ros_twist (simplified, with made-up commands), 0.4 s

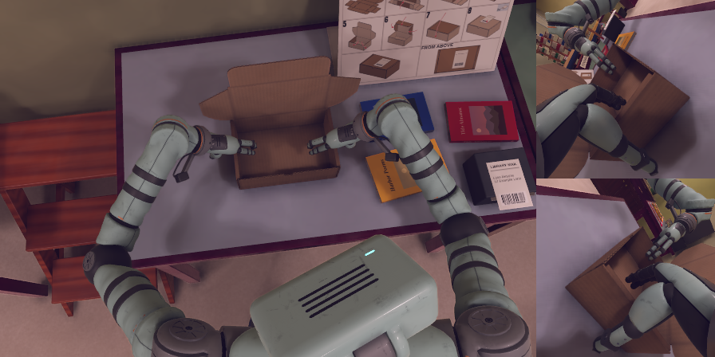R 541 -51 59, 15 10 -98, -11 99 8, 81, tips 13 -10 103, 18 89 104, 3 89 106. L 534 189 65, 17 -7 -98, -8 99 -9, 81, tips 12 10 103, 17 -88 105, 4 -90 105. Base. Camera 135 84 1084, 31 2 -95, -3 -100 -3

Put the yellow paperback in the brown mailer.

right_twist: {linear: {x: 0.006, y: -0.031, z: 0.113}, angular: {x: -0.01, y: 0.04, z: -0.19}}
right_gripper: {position: 0.081}
right_thumb: {thumb_x: 0.000, thumb_y: 0.000, thumb_z: 0.000}
right_index: {index_x: 0.000, index_y: 0.000, index_z: 0.000}
right_middle: {middle_x: 0.000, middle_y: 0.000, middle_z: 0.000}
left_twist: {linear: {x: -0.015, y: 0.014, z: 0.113}, angular: {x: 0.01, y: 0.04, z: 0.15}}
left_gripper: {position: 0.081}
left_thumb: {thumb_x: 0.000, thumb_y: 0.000, thumb_z: 0.000}
left_index: {index_x: 0.000, index_y: 0.000, index_z: 0.000}
left_middle: {middle_x: 0.000, middle_y: 0.000, middle_z: 0.000}
cmd_vel: {linear: {x: 0.000, y: 0.000}, angular: {z: 0.000}}
